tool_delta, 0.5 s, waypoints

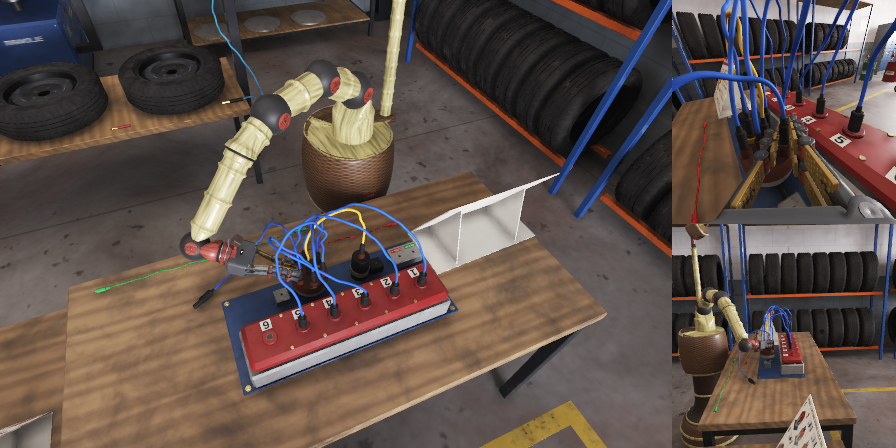R -106 902 617, 97 23 -13, -13 2 -99, 14. Base. Camera 1059, 1 75 66, 100 -1 0

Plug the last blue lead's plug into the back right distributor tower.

R486500503500500500486 B500500500
